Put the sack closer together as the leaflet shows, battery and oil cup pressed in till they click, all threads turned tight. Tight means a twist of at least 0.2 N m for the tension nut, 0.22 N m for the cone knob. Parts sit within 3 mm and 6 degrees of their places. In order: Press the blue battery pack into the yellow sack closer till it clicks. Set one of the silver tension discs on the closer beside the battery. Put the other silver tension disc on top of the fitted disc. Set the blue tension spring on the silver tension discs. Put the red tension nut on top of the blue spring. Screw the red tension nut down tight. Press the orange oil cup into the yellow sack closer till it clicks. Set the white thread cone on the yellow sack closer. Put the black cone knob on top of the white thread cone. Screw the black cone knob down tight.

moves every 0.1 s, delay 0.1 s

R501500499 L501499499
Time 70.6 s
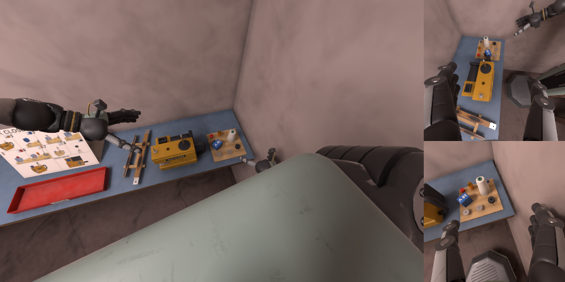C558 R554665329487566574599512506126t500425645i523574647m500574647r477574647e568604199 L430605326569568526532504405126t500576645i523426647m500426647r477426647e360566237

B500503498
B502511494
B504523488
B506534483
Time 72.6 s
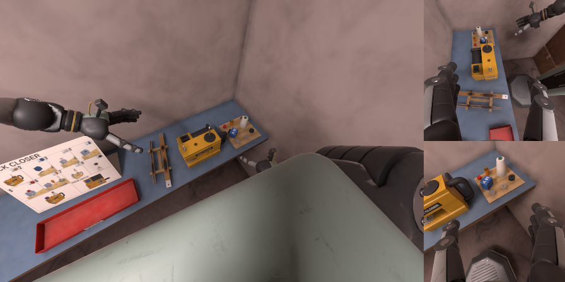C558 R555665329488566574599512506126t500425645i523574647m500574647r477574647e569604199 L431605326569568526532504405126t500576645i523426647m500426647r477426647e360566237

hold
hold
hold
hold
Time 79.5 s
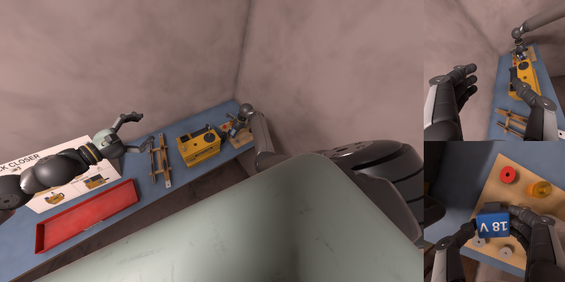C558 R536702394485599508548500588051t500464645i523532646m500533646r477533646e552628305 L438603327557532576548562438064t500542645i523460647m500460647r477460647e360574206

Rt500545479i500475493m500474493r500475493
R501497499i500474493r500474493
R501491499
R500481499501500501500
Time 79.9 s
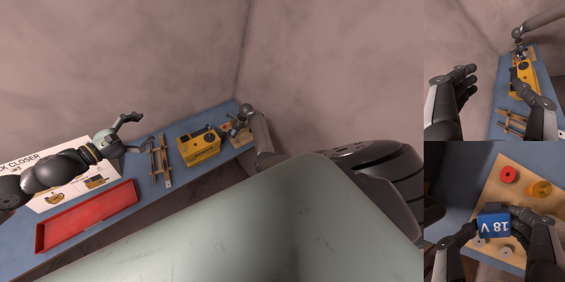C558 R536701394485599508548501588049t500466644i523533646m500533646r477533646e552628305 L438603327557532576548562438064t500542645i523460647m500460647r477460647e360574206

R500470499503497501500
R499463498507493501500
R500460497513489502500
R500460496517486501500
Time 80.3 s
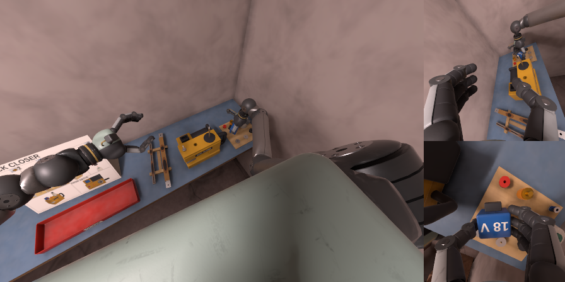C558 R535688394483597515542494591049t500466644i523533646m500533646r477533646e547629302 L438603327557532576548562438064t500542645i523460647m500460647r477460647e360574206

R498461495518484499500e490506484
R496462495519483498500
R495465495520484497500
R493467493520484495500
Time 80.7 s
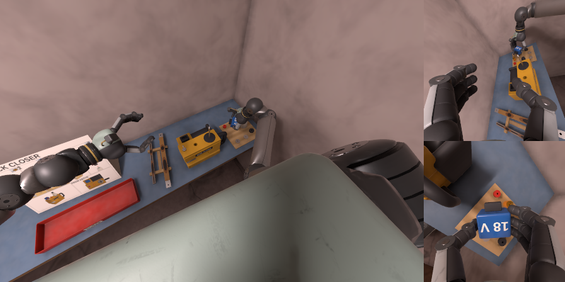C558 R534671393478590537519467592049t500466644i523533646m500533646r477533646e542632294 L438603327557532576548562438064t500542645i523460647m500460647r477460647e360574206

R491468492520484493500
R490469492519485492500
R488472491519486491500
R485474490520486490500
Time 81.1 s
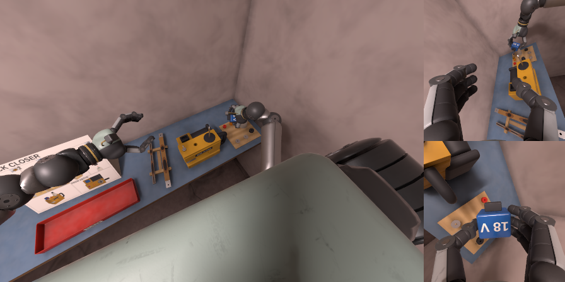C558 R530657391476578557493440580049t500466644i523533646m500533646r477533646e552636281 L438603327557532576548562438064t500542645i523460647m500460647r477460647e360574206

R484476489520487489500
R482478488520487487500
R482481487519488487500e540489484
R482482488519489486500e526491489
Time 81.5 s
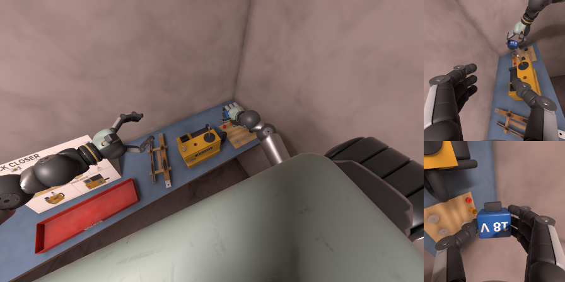C558 R522648386476563574466424555049t500466644i523532646m500533646r477533646e577634270 L438603327557532576548562438064t500542645i523460647m500460647r477460647e360574206

R481483488519490485500e520492497
R481486487519491485500e512495500
R481488486519491484500
R480488486519492483500
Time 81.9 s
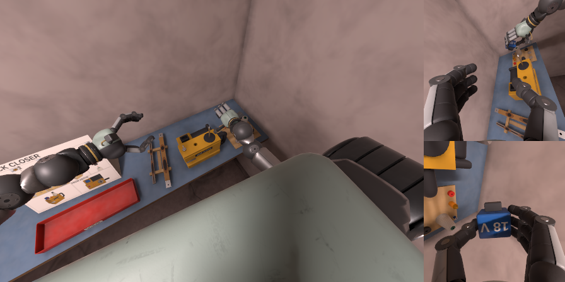C558 R513641381476546585442423525049t500466644i523532646m500533646r477533646e586630267 L438603327557532576548562438064t500542645i523460647m500460647r477460647e360574206

R479489487519493483500
R479490487519494482500
R478492486519494482500
R477492485519494482500
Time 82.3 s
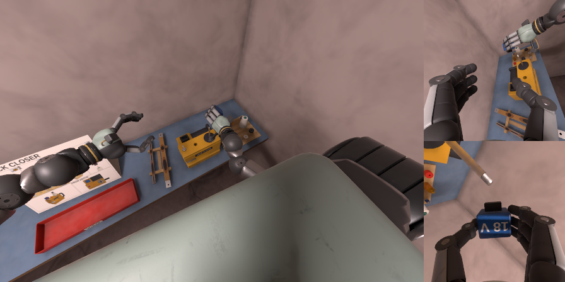C558 R503636376476527593422438498049t500466644i523533646m500533646r477533646e582632264 L438603327557532576548562438064t500542645i523460647m500460647r477460647e360574207

R477492485518495482500
R478493485518495482500
R477494485519496482500
R476493484519497483500
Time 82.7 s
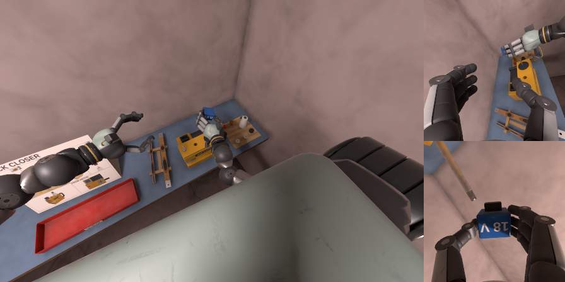C558 R492633369472508596409466476049t500466644i523533646m500533646r477533646e577634263 L438603328557532576548562438064t500542645i523460647m500460647r477460647e360574207

R475491484519497483500
R475490484520497483500 L502500500
R475490484520498483500 L506501504
R475488484520499484500 L510503509
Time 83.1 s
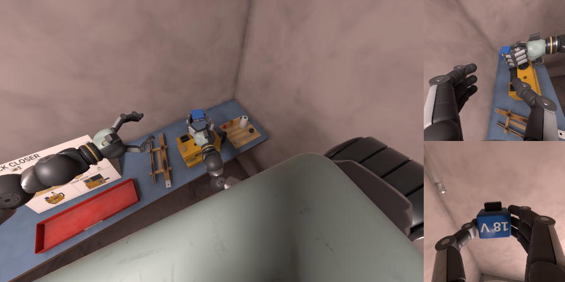C558 R481629362468487594405499467049t500466644i523533646m500533646r477533646e573635264 L438603328557532576548562438064t500542645i523460647m500460647r477460647e360575207

R475486483521500485500 L513506515
R474483483521501485500 L515507518
R472481482521501486500 L513505515e504511521
R473481482521501488500 L509503509
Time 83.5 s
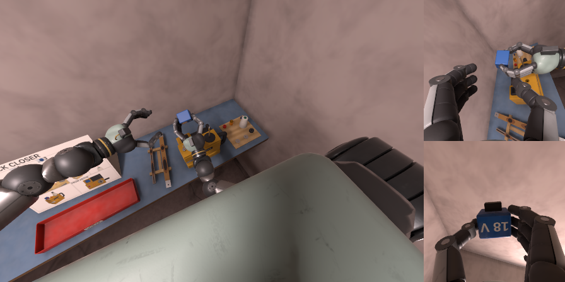C558 R468622355463467586409532473049t500466644i523533646m500533646r477533646e567636267 L443606335557532576548562438064t500542645i523460647m500460647r477460647e362581215

R475483482519502489500
R479486485515502492500
R484491489510501495500
R490495493506500497500
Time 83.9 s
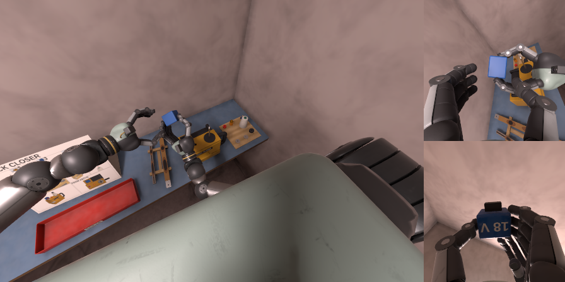C558 R457616348459451577415550486049t500466644i523533646m500533646r477533646e560637272 L445607336557532576548562438064t500542645i523460647m500460647r477460647e363583218

R497497497
R501498499501500500500 L502499500
hold
hold
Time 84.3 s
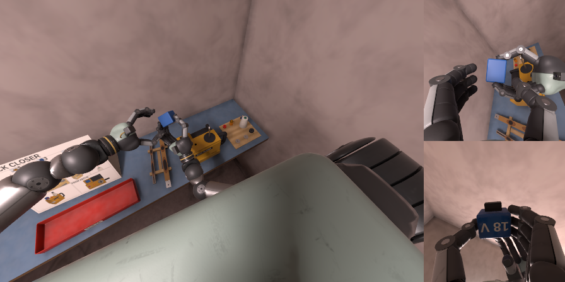C558 R455615346458449575416552488049t500466644i523533646m500533646r477533646e558637273 L445607336557532576548562438064t500542645i523460647m500460647r477460647e363583218

hold
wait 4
R503499500 L502499500
hold
hold
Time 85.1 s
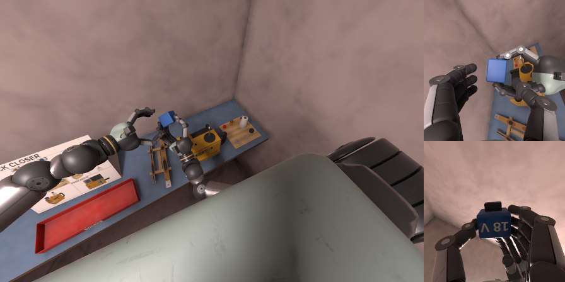C558 R456615346458449575416552488049t500466644i523533646m500533646r477533646e559637273 L445607336557532576548562438064t500542645i523460647m500460647r477460647e363583218

hold
L504500501
L507502504500500501500
L510505508500501502500
L512506511
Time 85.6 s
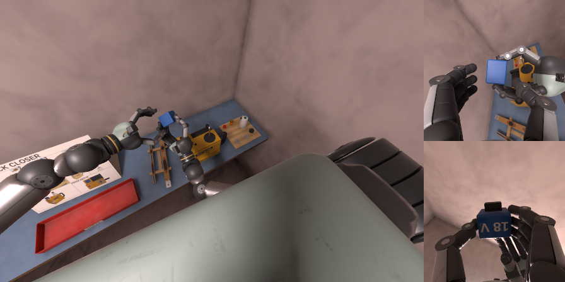C558 R456615347458449575416552488049t500466644i523533646m500533646r477533646e559637274 L446608338557532576547563438064t500542645i523460647m500460647r477460647e363584220

L513506512499500501500
L512506512
L510504509
L506502505
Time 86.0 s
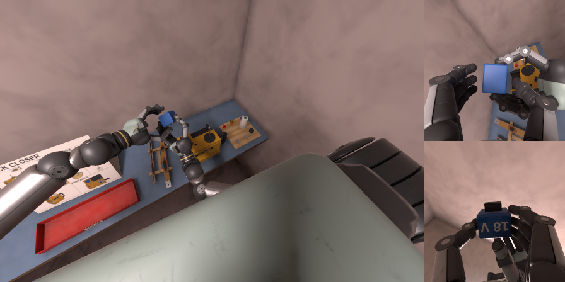C558 R456615346458449575416552488049t500466644i523533646m500533646r477533646e559637273 L451611343557534575546563437064t500542645i523460647m500460647r477460647e366588227

L504500502
hold
hold
L501499499
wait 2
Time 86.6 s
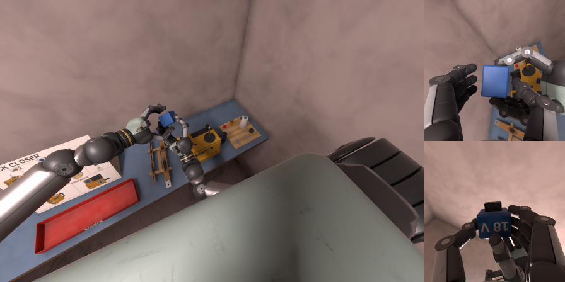C558 R456615346458449575416552488049t500466644i523533646m500533646r477533646e559637273 L452611345557534575546563437064t500542645i523460647m500460647r477460647e367590229

Lt500498500i500502500m500502500r500502500
Lt500495500i500505500m500505500r500505500
hold
Lt500495500i500505500m500505500r500505500
Lt500495500i500505500m500505500r500505500
Lt500495500i500505500m500505500r500505500
Lt500495500i500505500m500505500r500505500
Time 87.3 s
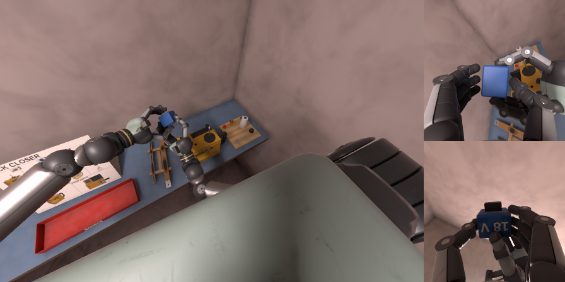C558 R456615346458449575416552488049t500466644i523533646m500533646r477533646e559637273 L452611345557534575546563437051t500536645i523467647m500467647r477467647e367590229

Lt500495500i500505500m500505500r500505500
Lt500495500i500505500m500505500r500505500
Lt500499500i500505500m500505500r500505500
Lt500492498i500504499m500504499r500504499
Lt500474491i500513496m500513496r500513496
Lt500459481i500521493m500521493r500521493
Rt500544480i500474492m500474492r500474492 Lt500456477i500523492m500523492r500523492
Li500524492m500524492r500524492
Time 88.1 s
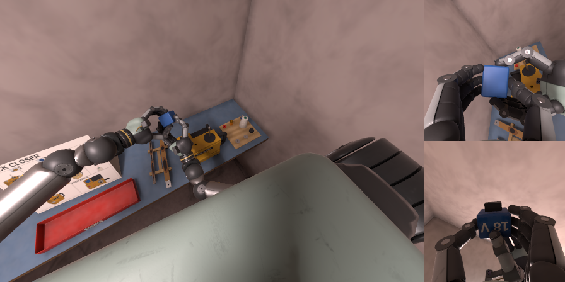C558 R456615346458449575416552488049t500466644i523533646m500533646r477533646e559637273 L452611345557533575546563437039t500530644i523473646m500473646r477473646e367590229

Li500525492m500525492r500525492
R502499500
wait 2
Rt500524493i500486497m500486497r500486497
Rt500499500i500499500m500499500r500499500
Ri500501500m500501500r500501500
hold
Rt500500499i500501500m500501500r500501500
Rt500499500
Rt500495500i500504500m500504500r500504500
Rt500491501i500509500m500508500r500509500
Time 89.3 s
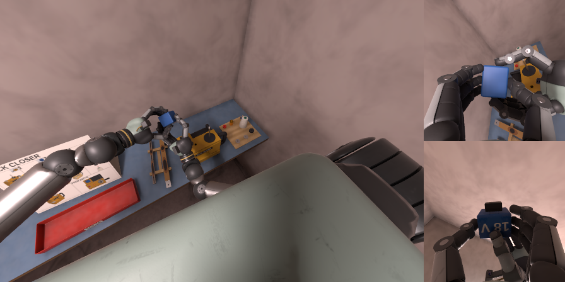C558 R456615346458449575416552488055t500464644i523536646m500536647r477536647e559637273 L452611345557534575546563437039t500530644i523473646m500473646r477473647e367590229

Rt500491501i500510500m500510500r500509500
Ri500506500m500506500r500506500
Rt500497500i500502500m500502500r500502500
hold
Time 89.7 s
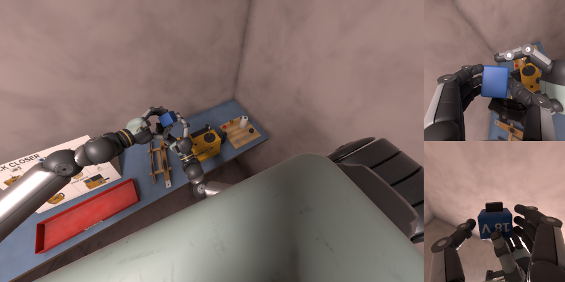C558 R456615347458449575416552488072t500455645i523544646m500545647r477544647e559637273 L452611345557534575546563437039t500530644i523473647m500473646r477473646e367590229

hold
hold
R502500498
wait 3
R503501497
R505504492
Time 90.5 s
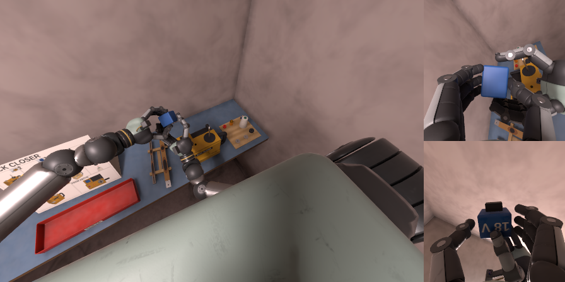C558 R456615346458449575416552488073t500454645i523544647m500544647r477544647e559637273 L452611345557534575546563437039t500530644i523473647m500473646r477473646e367590229

R510509484499500499500
R515515476499501496500
R521521471498501491500
R526525471497502485500
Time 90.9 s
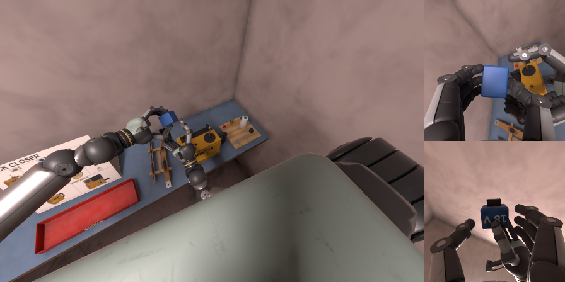C558 R460620340457451576417555488073t500454645i523544646m500544647r477544647e564637269 L452611345557534575546563437039t500530644i523473647m500473646r477473646e367590229

R531528478496502480500 L502502501499500500500
R536530489496502477500 L503508506496500501500
R539529500497502475500 L503516511491500501500
R540528509498501473500e547478517 L504525515486500502500
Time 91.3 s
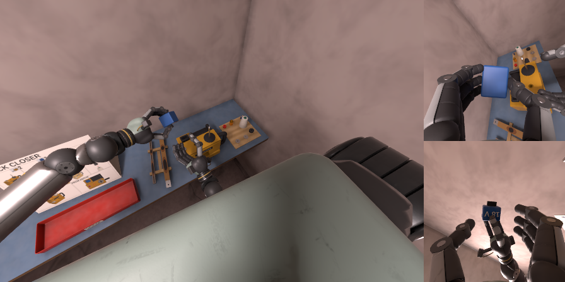C558 R472632331447469579436575486073t500454645i523544647m500544647r477544647e582632266 L452613346557536574546561435039t500530644i523473647m500473646r477473646e367590231

R539524514498500473500e543476522 L505533518482499503500
R537521518499500472500 L505538521477498504500
R535518519499500472500 L504538523475498505500e521490556
R534517520499499472500 L504538525475497506500e527487560
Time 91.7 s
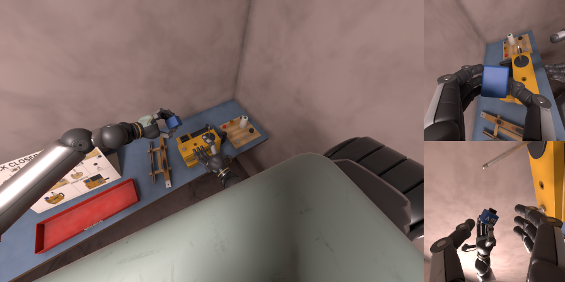C558 R489644337440496580472595484073t500454645i523544647m500544647r477544647e601621274 L453628353554557562545543422039t500530644i523473647m500473647r477473646e372590247

R532516520499498473500 L504537524475496508500
R532514521499497472500 L505539523475495509500
R531513521499496472500 L504537519478495508500
R530513521499495473500 L502535511482495507500
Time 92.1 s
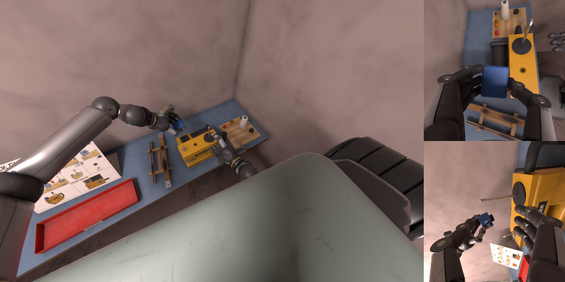C558 R503652346441523578515597483073t500454645i523544646m500544647r477544647e614607284 L455646364544582537546515413039t500529644i523473647m500473647r477473647e387585273

R529513520498495473500 L500529505487496506500
R528512519498494473500 L498520500493498504500t500458479i500525491m500525491r500525491
R529512520497493473500 L498513498497499502500
R530513519496492473500 L498507498
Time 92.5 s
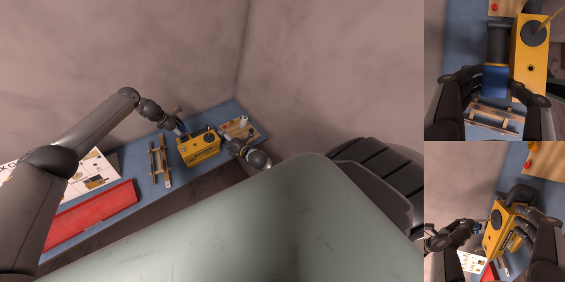C558 R516659355450548572555582484073t500454645i523544646m500544647r477544647e620591295 L455660367536591521550500413039t500529644i523473647m500473647r477473647e400582285

R531514520495492473500 L500503498
R532516520494491474500 L499501499
R533520518492490474500 L500501499
R533524516491490475500
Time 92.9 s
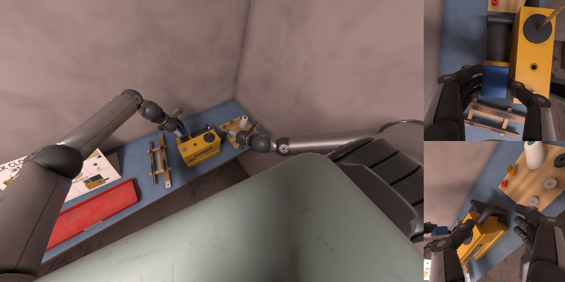C558 R530667365465570563584553488073t500454645i523544646m500544647r477544647e623578304 L455663367535591520550500414039t500529644i523473647m500473647r477473647e402583285

R531529512489489476500
R526535508488489478500 L499499498
R518539504488489480500
R510539500488490484500
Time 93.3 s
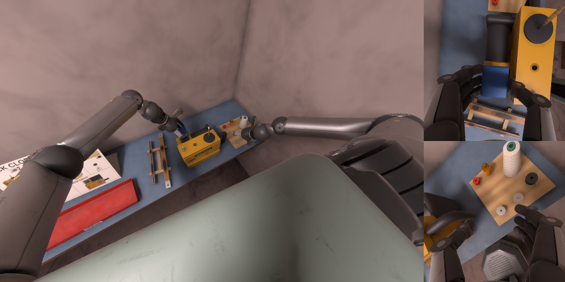C558 R544680371484587547598519498073t500454645i523544647m500544647r477544647e619580308 L455663367535591520550500414039t500529644i523473647m500473647r477473647e402584285

R504531499490493489500
R500522498494496493500
R500512498497498496500
R500504498
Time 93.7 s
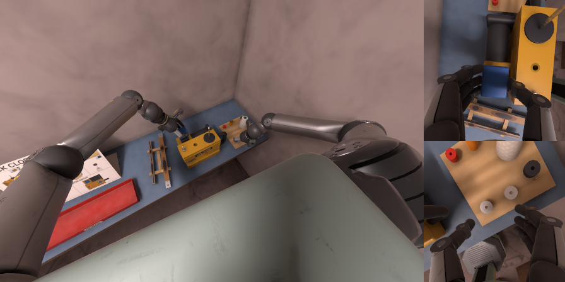C558 R547694371496594533600501508073t500454645i523544647m500544647r477544647e610591312 L455663367535591520550500414039t500529644i523473647m500473647r477473647e402584285

hold
R500499498
hold
hold
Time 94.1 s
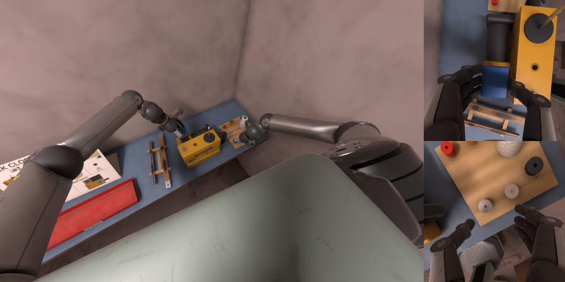C558 R548696371497595532600500509073t500454645i523544647m500544647r477544647e609592313 L455663367535591520550500414039t500529644i523473647m500473647r477473647e402584285

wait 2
R499498498 L498497497
R498498498
L498497497
L499498498
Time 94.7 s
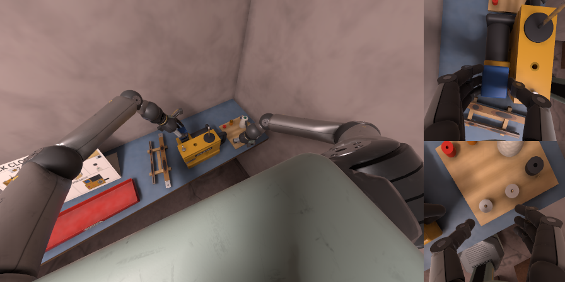C558 R547696371497595532600500509073t500454645i523544647m500544647r477544647e609592313 L455663367535591520550500414039t500529644i523473647m500473647r477473647e402584285

hold
hold
R499499498
L500500498
L501501497500499501500
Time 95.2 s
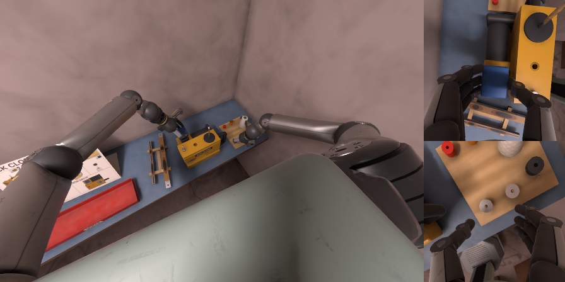C558 R547696371497595532600500509073t500454645i523544647m500544647r477544647e609593313 L455663367535591520550500414039t500529644i523473647m500473647r477473647e402584285

L501502497
L501503498
L501503498501500501500
L501503498
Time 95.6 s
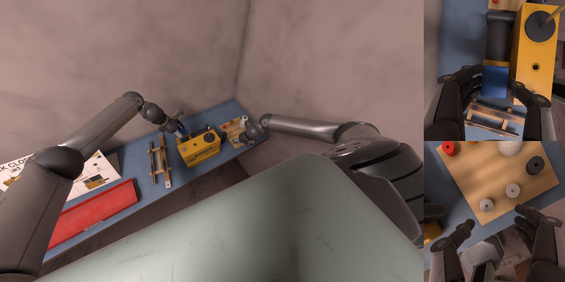C558 R547696371497595532600500509073t500454645i523544647m500544647r477544647e609593313 L455665366534592521551500414039t500529644i523473647m500473647r477473647e402584285

L500503498
L499504498
L499504498
R500499499 L499505498
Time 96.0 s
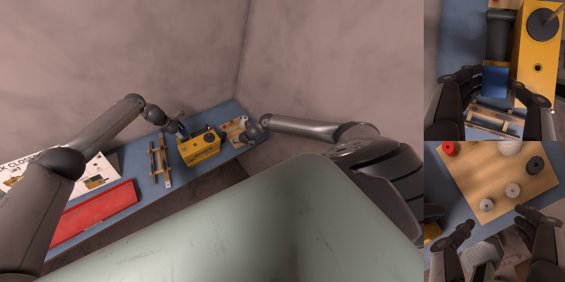C558 R547696371497595532600500509073t500454645i523544647m500544647r477544647e609593313 L456667366533592521551501414039t500529644i523473646m500473646r477473646e403585285

L499507498
L499500499500500500500
L499497499
hold
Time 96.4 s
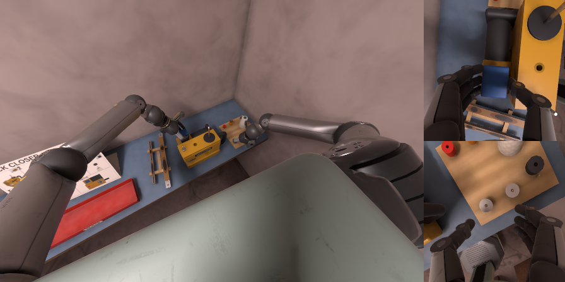C558 R547696371497595532600500509073t500454645i523544647m500544647r477544647e609593313 L455668367533592521551501414039t500530644i523473646m500473646r477473646e403586285

hold
hold
hold
hold
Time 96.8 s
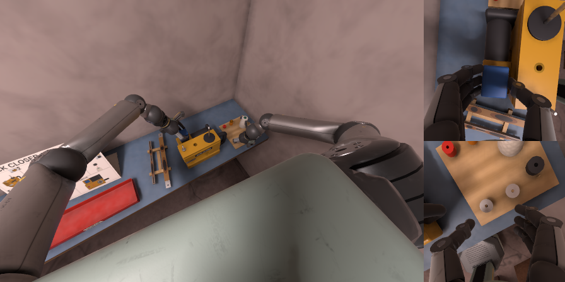C558 R547696371497595532600500509073t500454645i523544647m500544647r477544647e609593313 L456668366533592521551501414039t500530644i523473646m500473646r477473646e403586284

L499498498
L499500497
L499502497
L499504498t500459480i500526491m500526491r500526491
L499506498
L499507498
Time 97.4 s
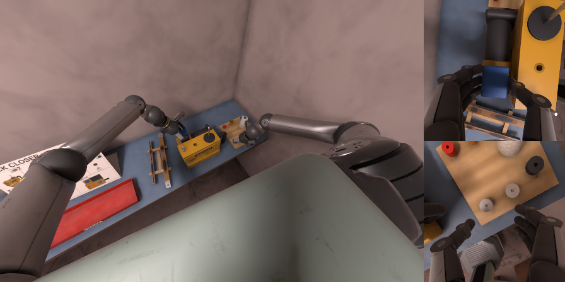C558 R547696371497595532600500509073t500454645i523544647m500544647r477544647e609593313 L456668367534592522551502414039t500530644i523473646m500473646r477473646e403586285

L499509498
L498511498
L498512497
L498514497t500457478i500525492m500524492r500524492
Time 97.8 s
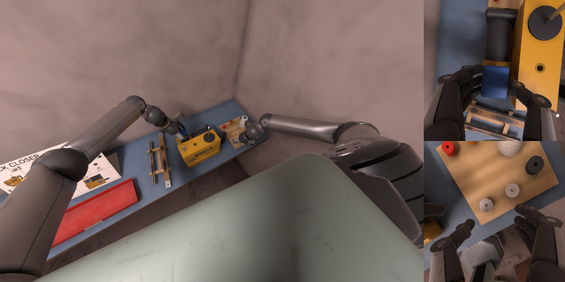C558 R547696372497595532600500509073t500454645i523544647m500544647r477544647e609593314 L455668367534591522551502414039t500530644i523473646m500473646r477473646e403587285

hold
L499500500500500500500
L499498499
L500498499500500500500
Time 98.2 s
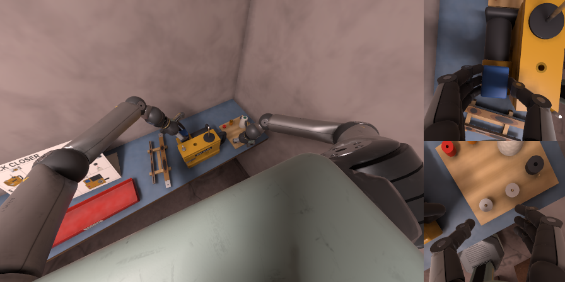C558 R547696372497595532600500509073t500454645i523544646m500544647r477544647e608593314 L455669367534592521551501414039t500529644i523473647m500473646r477473646e404587285

hold
hold
hold
L499497498500499501500
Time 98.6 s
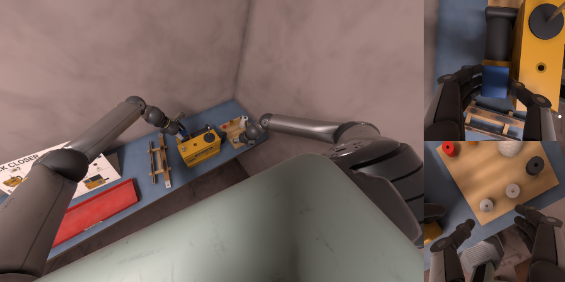C558 R547696371497595532600500509073t500454645i523544646m500544647r477544647e609593313 L456669367534592521551501414039t500529644i523473647m500473647r477473646e404587284

hold
L499496498
hold
hold
L500495499
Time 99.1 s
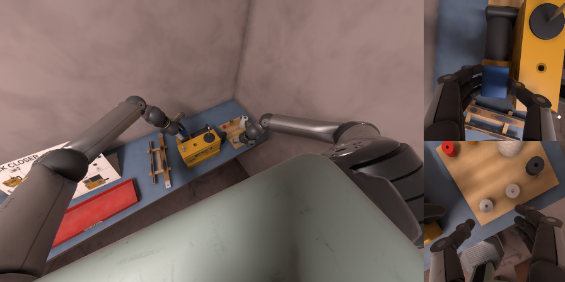C558 R547696371497595532600500509073t500454645i523544647m500544647r477544647e609593312 L456669366533592521552501414039t500529644i523473647m500473647r477473647e404587284

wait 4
L499496498
hold
hold
Rt500498501i500503501m500501501r500503500
Rt500491503i500513500m500508502r500513500
Rt500482503i500537495m500519502r500535497
Rt500475500i500544490m500525500r500544490
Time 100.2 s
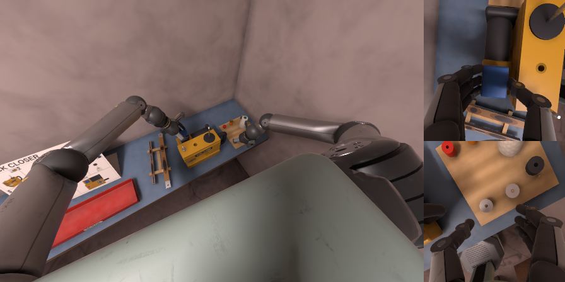C558 R547696371497595532600500509078t500452646i523548647m500547648r477548647e609593312 L456669366533592521552501414039t500529644i523473647m500473647r477473647e404587284

Rt500481499i500539486m500521498r500539486
Rt500486497i500524487
Ri500514490r500512492
Rr500508493
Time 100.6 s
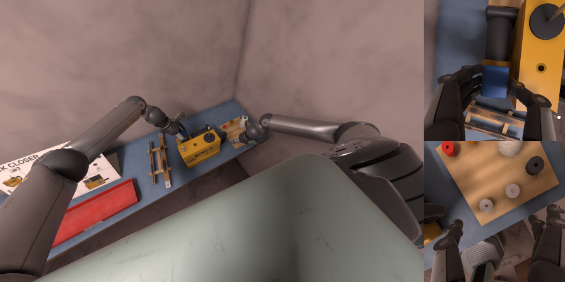C558 R547696371497595532600500509126t500429646i523596635m500572647r477594636e609593312 L456669366533592521552501414039t500529644i523473647m500473647r477473647e404587284

Rt500497499
R499499500t500503500m500497500 Lt500477493i500513497m500513497r500513497
R497498502t500507500m500494500 L499497498t500499500i500501500m500501500r500501500
R495497503500501500500t500510500m500491500 Lt500501500i500499500m500499500r500499500
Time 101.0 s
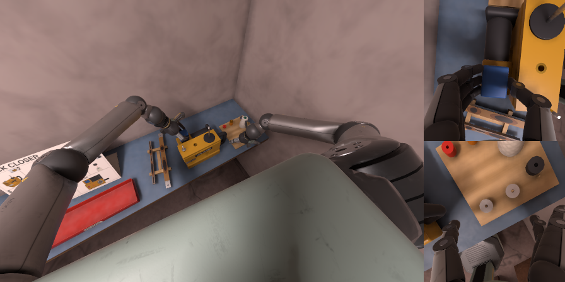C558 R547696371497595532600500509126t500426645i523601630m500573647r477602629e609593313 L456669366533592521552501414039t500530644i523472647m500472647r477472647e404587284

R495497504t500511499m500490499
R494497505t500509499m500490499 Lt500500499i500499500m500499500r500499500
R494496506t500507500m500490500
R494496507t500506500m500490500 Lt500503500i500495500m500495500r500495500
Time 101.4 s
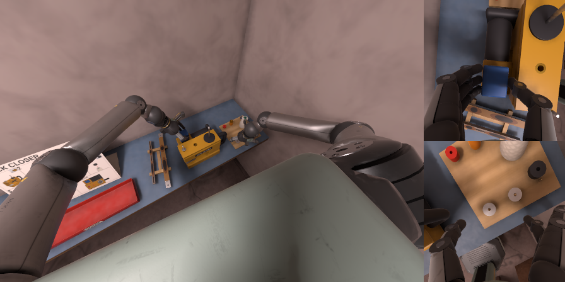C558 R545695374497595532600500508105t500438645i523601630m500560647r477602629e607594314 L456668367533592522552501414044t500533644i523471647m500471647r477471647e404587284

R493496508t500506500m500489500 Lt500509500i500491499m500491499r500491499
R492496507t500506500m500488500 L499496498t500514501i500488500m500489500r500489500
R493497506t500507500m500488500 L499489498t500510501m500491500r500491500
R495499504t500508500m500488500 L499480498501500499500t500505501i500495500r500495500
